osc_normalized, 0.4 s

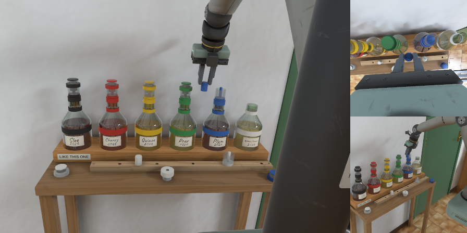R 620 52 1044, 34 -1 -94, -3 -100 0, 22. Base. Camera -205 273 1228, 92 -14 -35, -13 -99 6

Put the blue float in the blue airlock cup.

[0.209, -0.401, 0.094, 0.000, 0.000, 0.000, 0.65, 0.000, 0.000, 0.000]
